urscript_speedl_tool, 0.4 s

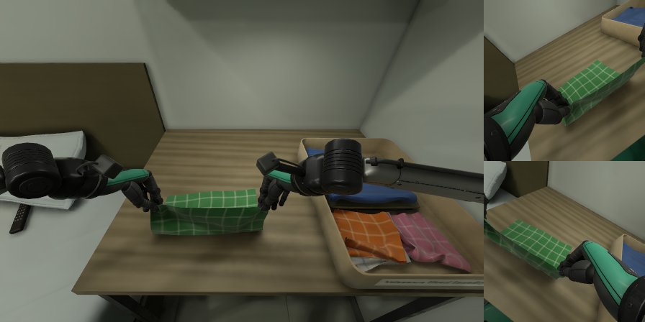R 53 369 270, -29 95 -14, -17 10 98, 0, tips 12 47 124, 22 50 125, 2 51 127, -12 47 122, -27 49 109. L -203 369 265, 28 95 -14, -16 -9 -98, 0, tips 15 -48 123, 21 -55 127, 4 -50 125, -13 -47 121, -28 -49 109. Base. Head 0 32. Camera 1285, 0 65 76, 100 0 0

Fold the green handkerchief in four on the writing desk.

speedl(in_tool([-0.004, 0.078, 0.041, 0.11, -0.01, -0.08]), a=5) # right
rq_move(255) # right
set_thumb([0.000, 0.000, 0.000]) # right
set_index([0.000, 0.000, 0.000]) # right
set_middle([0.000, 0.000, 0.000]) # right
set_ring([0.000, 0.000, 0.000]) # right
set_little([0.000, 0.000, 0.000]) # right
speedl(in_tool([-0.038, -0.021, 0.035, -0.04, 0.01, -0.16]), a=5) # left
rq_move(255) # left
set_thumb([0.000, 0.000, 0.000]) # left
set_index([0.000, 0.000, 0.000]) # left
set_middle([0.000, 0.000, 0.000]) # left
set_ring([0.000, 0.000, 0.000]) # left
set_little([0.000, 0.000, 0.000]) # left
set_base([0.000, 0.000, 0.000])
set_head([0.00, 0.00])
